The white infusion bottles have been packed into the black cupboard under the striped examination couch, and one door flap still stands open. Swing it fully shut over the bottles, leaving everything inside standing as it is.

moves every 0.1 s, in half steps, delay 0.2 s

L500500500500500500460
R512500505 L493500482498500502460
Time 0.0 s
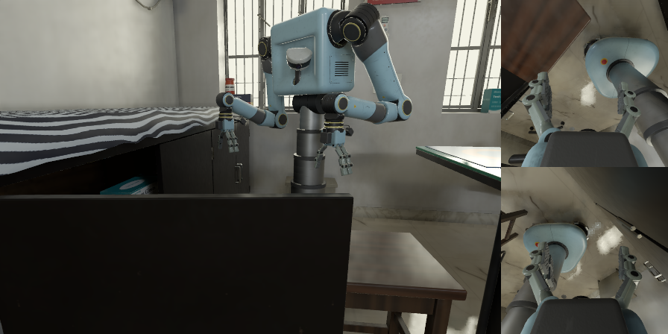C512 R470550569499600500442500582104e532517613 L569555484500600499442501582104e638503522

R531502512 L482500455496502504460
R549504517 L472500426496504506460
R559504521 L467496408494504506460
R555502523 L465492400494504506460
R545502522 L465490398494504508460
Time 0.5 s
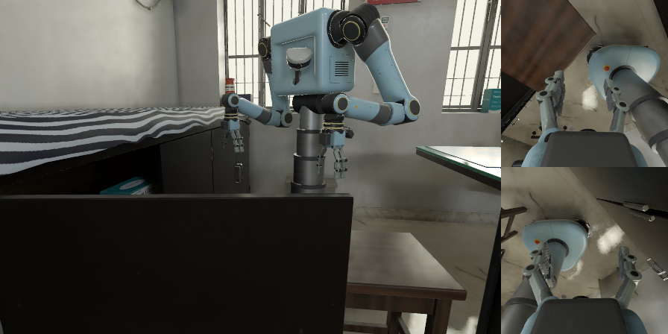C512 R477551571499600499442500582104e540516614 L564555472497600497444501583060e638505510

R529502516 L467488396494504508462
R514502507 L469486396494504508500
R502500502 L471484396494502508500
L475482397493502510500
L477480395493504510500
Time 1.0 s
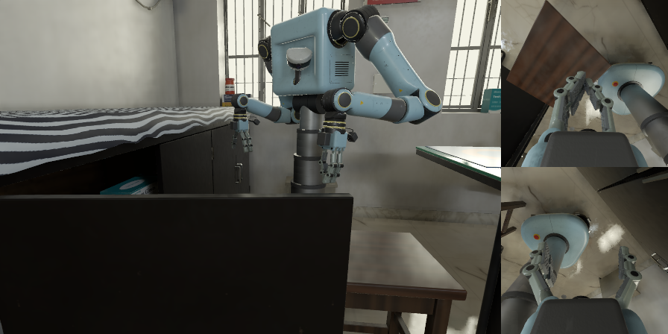C512 R486551575499600499442500582104e553512616 L555552444491599492447503585000e635500479

L479478395493504510500
L481476395493502510500
L483476397493502510500
L485474397493502510500
L487474395493502510500
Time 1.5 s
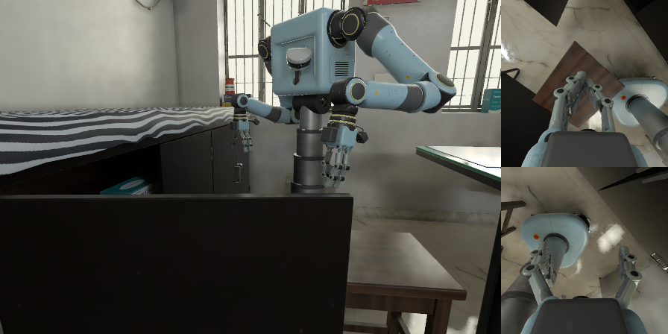C512 R486551575499600500442500582104e552512616 L549546416483598487449502586000e631491459

L491472395491502510500
L493470396491502510500
L495470398493504510500
L497470398493504512500
L499468398491502512500
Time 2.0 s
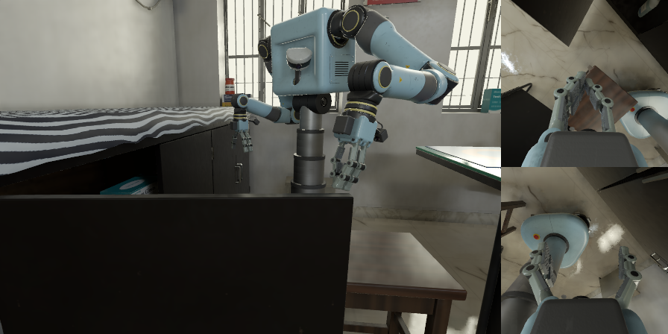C512 R486551575499600500442500582104e552512616 L546539387474595483450502587000e624485448

L501466398491502512500
L503466400491502512500
L505464402489502511500
L506466416489502511500
L505472432491502510500
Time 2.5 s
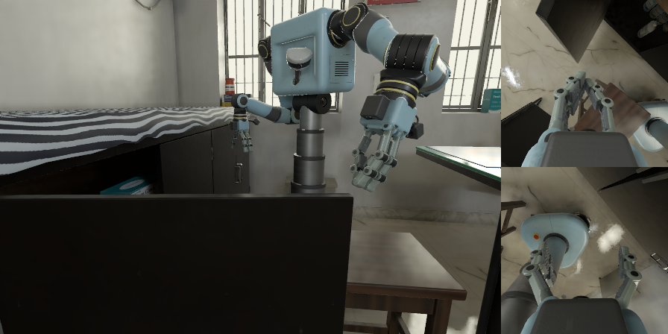C512 R486551575499600500442500582104e552512616 L547529359463590479452501588000e612480439

L502482456
hold
L498502500
L500504502498500500500
hold
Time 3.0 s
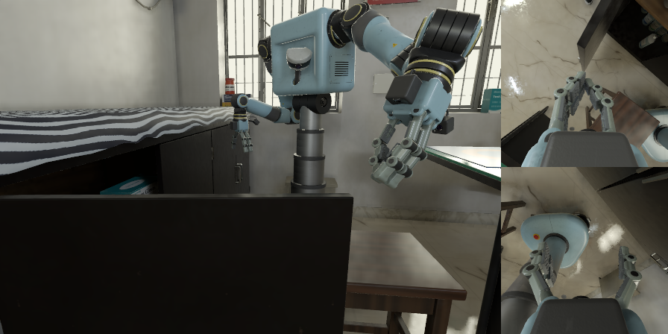C512 R486551575499600500442500582104e552512616 L547524347457587476453502588000e603474434

L500500502
hold
R500504500 L500498500
R500508500e500506504 Le502506498
R500510500e500512504
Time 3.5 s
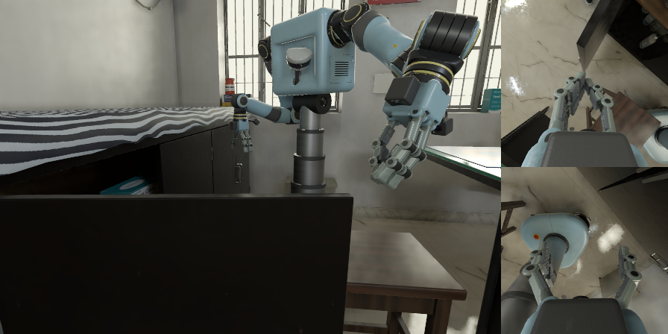C512 R486551575499600500442500582104e552512616 L548524347457587475453502588000e603475434

R500512502e500514502 Le506512498
R500514500e500516502 L500496500e508512496
R502518500e500520502 Le508514496
R500522500e500522502 Le508516496
R500526500e500524502 L500498500e508518494
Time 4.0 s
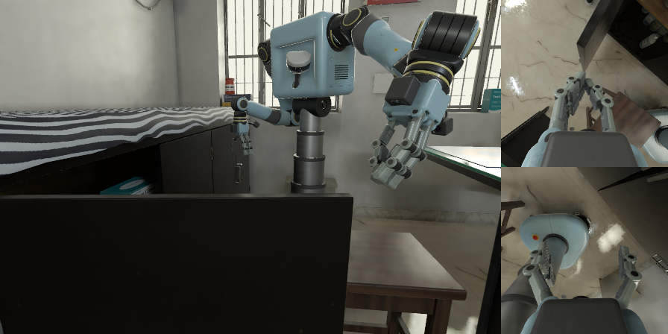C512 R486555575499600500442500582104e552515617 L547524347457587475453502588000e604477434

R500528500e500528500 Le510518495
R502530500e500530500 Le510520493
R502532500e500532500 Le510522493
R500534500e500534502 Le510522493
R500536500500500500500e500534502 Le510522493
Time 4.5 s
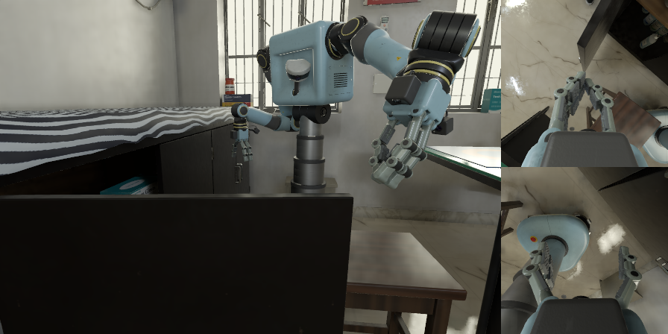C512 R486563575500600500442500582104e553522616 L548524347457587475453502588000e607482432

R500540500e500536502 L500498500e509522490
R500542500e500538500 Le509524490
R500542500e502538500 Le509524490
R500542500e502538502 Le509522490
R500544502e502536502 L500496500e507522490
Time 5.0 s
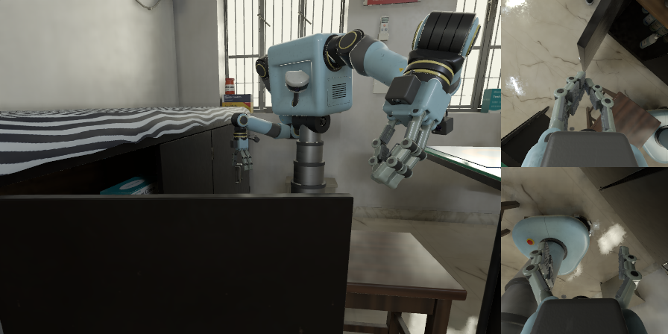C512 R486574575500600500442500582104e553531617 L548524347457587475453502588000e609488430

R500544502e502536502 Le507522490
R502544500e502536502 Le505522490
R502544500e502536500 Le505522490
R500542500e502536500 Le505522490
R500542500e500536500 Le503522490
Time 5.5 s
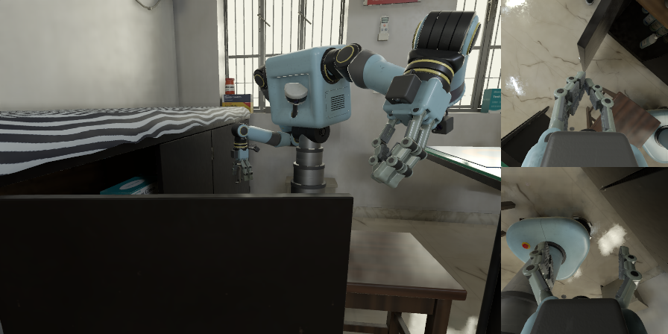C512 R486586575500600499442500582104e553541617 L548523347458587475453502588000e611494427

R500542500e500536500 Le503522490
R500540500e500536500 Le501524490
R500538500e500536500 Le501522490
R500538500e500536498 Le499524490
R500540500e500536498 Le499524490
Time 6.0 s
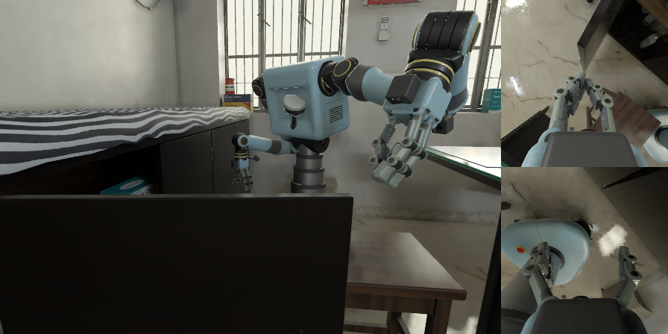C512 R486597575500600500442500582104e554551617 L548524347458587475453503588000e612500425

R500540500e500536500 Le497524490
R500538500e500534500 L500500500e495526490
R500536500e502534498 Le495526490
R500534500e502534498 L498500500e493526490
R500532500e502534498 Le491528490
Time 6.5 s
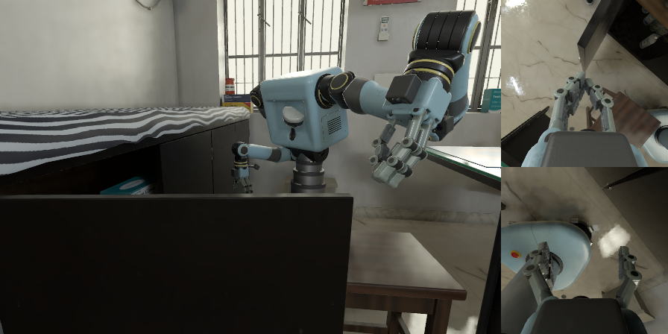C512 R486608575500600500442500582104e554561616 L548523347458587475453502588000e611507422

R500530500e502530498 L500500500e491524490
R500528500e500526498 Le492522492
R500524500e500520500 L500500500e492518494
R500522500e502518500 Le492516494
R500520500e502514500 Le494514496
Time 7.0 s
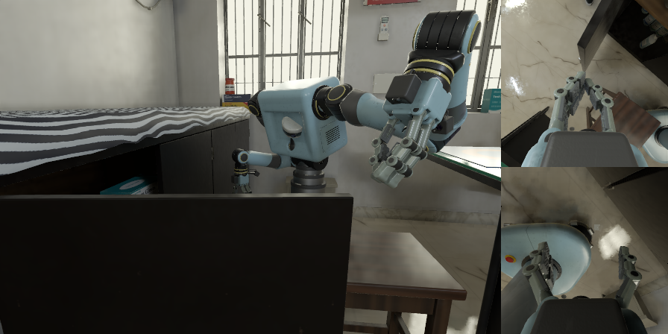C512 R486616575500600500442500582104e554569616 L548524347457587475453502588000e609513420

R500516500e502512500 L500502500e494512496
R500512500e500510500 Le494510496
R500510500e500508500
Re502506500
hold
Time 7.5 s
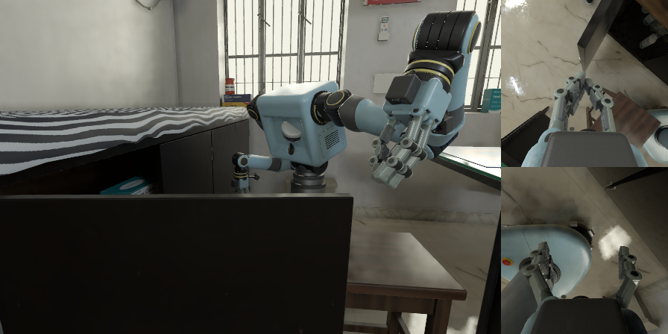C512 R486621575500600499442500582104e555573615 L548524347458587475453502588000e607517418

hold
hold
L501510472495502510500
L501518442491504520500
L498526422489506525500
L492528415484506529500
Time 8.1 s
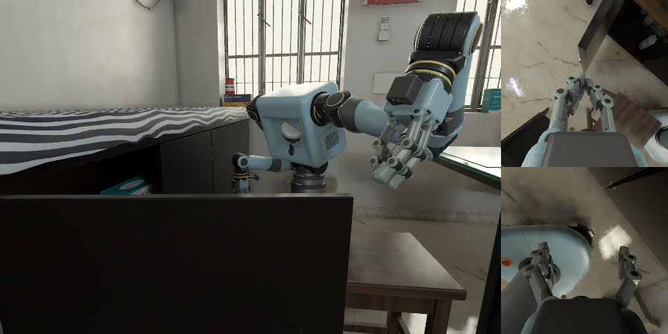C512 R486621575500600499442500582104e555573615 L547524345455586474454502589000e607518418

L482532417482504533500
L470532426482504533500
L453534436480502533500
L439534447480502531500
L432532458482500529500
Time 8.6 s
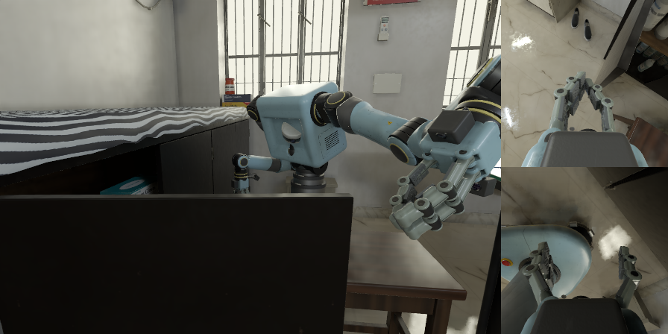C512 R486621575500600500442500582104e555573615 L544532324432566469459501591000e596521416

L429526470485500523500
L442518493491504516500
L455508514496510508500
L472500531500512500500
L482498541502514494500
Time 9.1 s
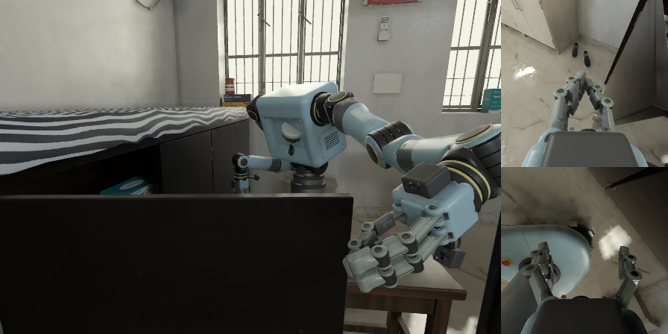C512 R486621575500600500442500582104e555573615 L527540315417544465462503593000e583522414

L490498548505516490500
L491498550505516490500
L491498556507518490500
L491500562507518488500
L486500571507520486500
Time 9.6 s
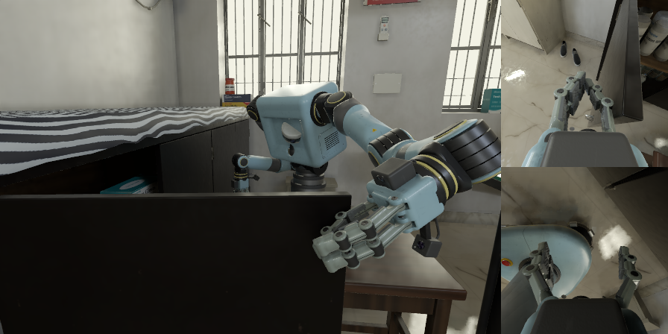C512 R486621575500600500442500582104e555573615 L522540326416549477475503597000e586527416

L480498581507522484500
L473496589505524484500
L469496593503524486500
L467496594503522486500
L465496594505520486500
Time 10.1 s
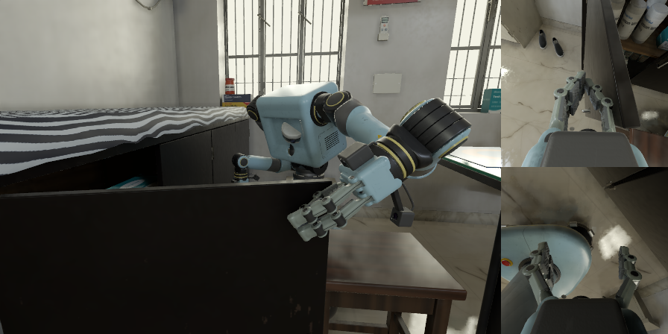C512 R486621575500600500442500582104e555573615 L517540346420560494493500600000e593531418

L461496594503518488500
L459498594501516490500
L455498592500514494500
L451500588502514496500
L448500585502512500500
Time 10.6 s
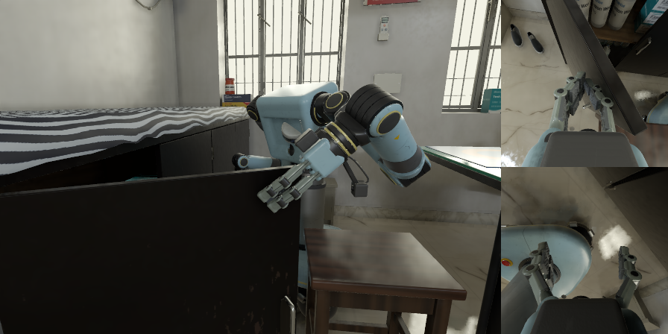C512 R486621575500600500442500582104e555573615 L507540371428569507509499600000e595536420

L446500585500510502500
L444500583500510504500
L440500581502510504500
L438500577502508506500
L434502575502506508500
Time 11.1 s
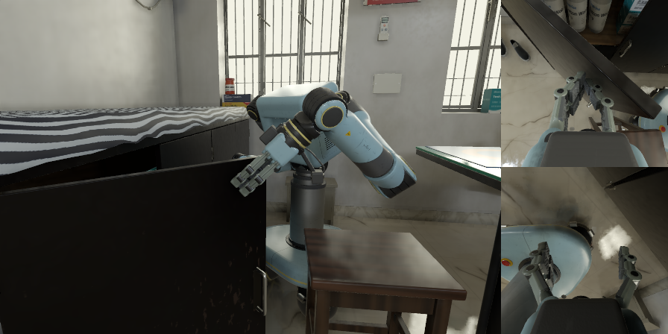C512 R486621575500600500442500582104e555573615 L493540394430570514519500598000e588544423

L430502571501504510500
L427500566501502512500
L423500562503500514500
L421500558503500512500
L425500550503498510500
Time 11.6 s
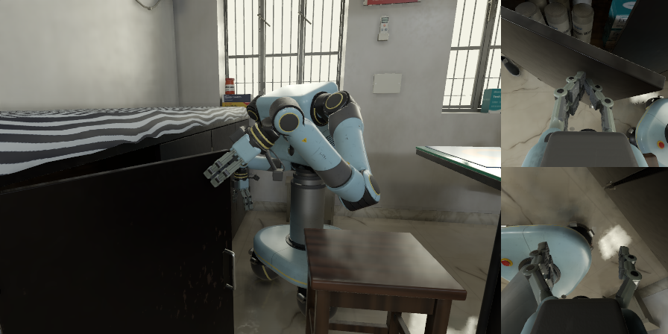C512 R486621575500600500442500582104e555573615 L475541413425564518523500597000e570557432

L430498542501496510500
L436498535501496510500
L440498531502496508500
L447498525502494506500
L451498520502494504500
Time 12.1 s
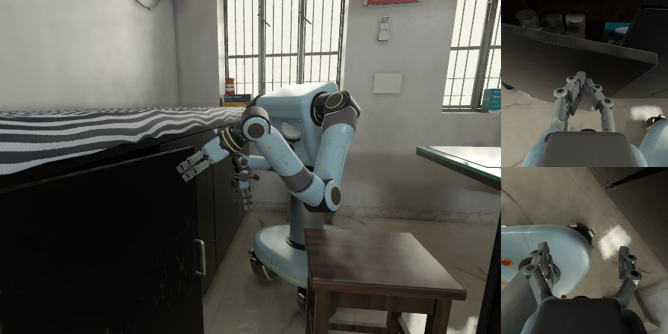C512 R486621575500600500442500582104e555573615 L455541426419556518521500598000e550565446

L457498518500494504500
L459500516500494504500
L463500512
L467498510500496502500
L471496511500496502500
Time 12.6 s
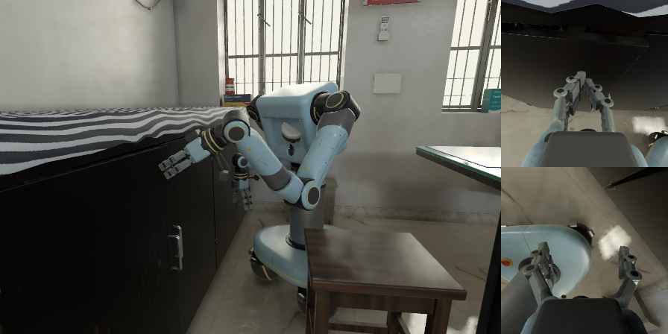C512 R486621575500600500442500582104e555573615 L441541432416552514516499599000e537566457

L473498511500496502500
L475498511
L478498509498498502500
L480498509498496502500
L484498507
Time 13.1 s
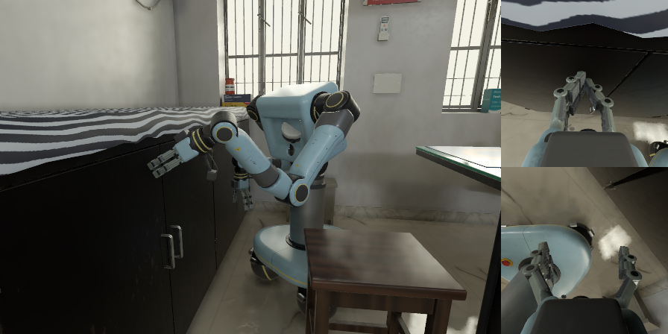C512 R486621575500600500442500582104e555573615 L433541434415551512513499599000e531565462

L484498507
L484498507
hold
hold
L504498502
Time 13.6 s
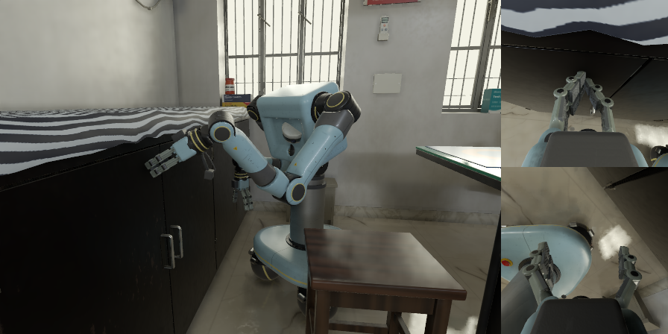C512 R486621575499600500442500582104e554574615 L432541435414551509511500599000e529565465

L526500495500502500540
L557500489500502498540
L579500482500500498540
L585500482498500500540
L579500488498500498540
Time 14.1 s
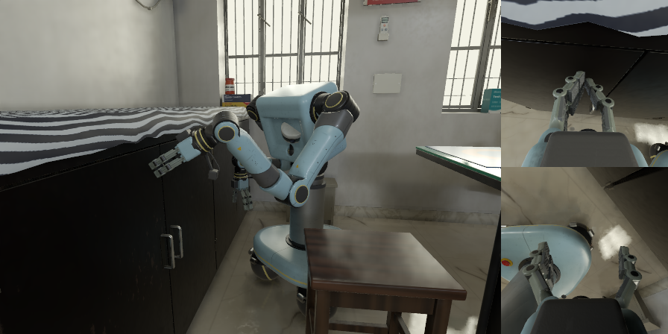C512 R485621576500600500443500582104e554574616 L437541434414551510512500599007e533567462

L564498493498500498540
L548498498498500498540
R500500502 L526500501500502498540
L508500502500502498529
hold
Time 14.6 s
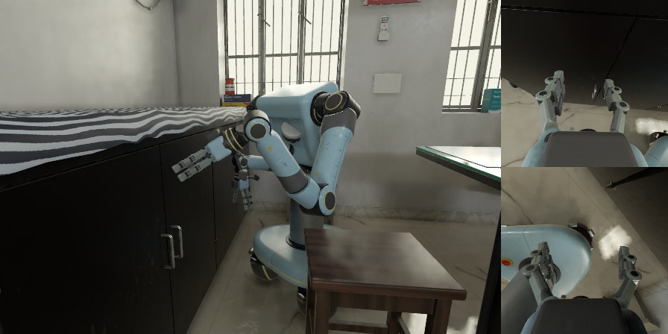C512 R486621575500600500442500582104e555573615 L456541431415552508510502599075e551570452

hold
hold
hold
hold
hold
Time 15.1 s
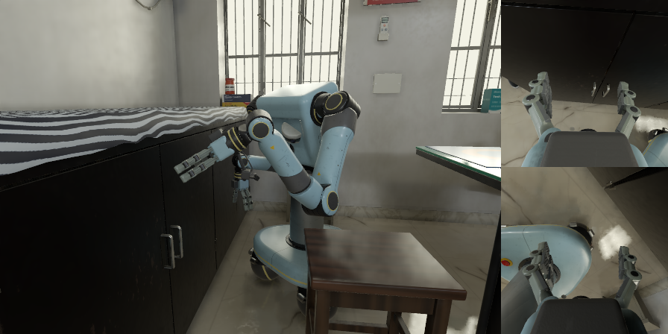C512 R486621575500600500442500582104e555573615 L457541432415553508511502599104e552570452

hold
hold
hold
hold
hold
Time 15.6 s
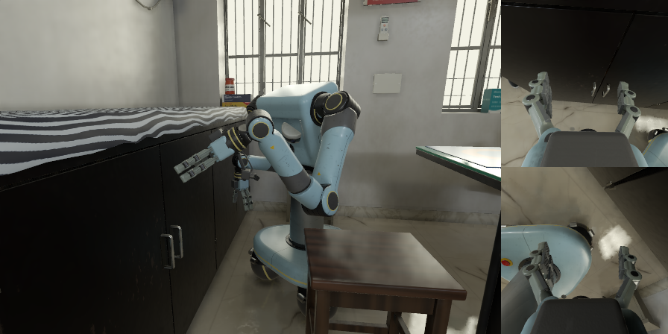C512 R486621575500600500442500582104e555573615 L457541432415553508511502599104e552570452

done
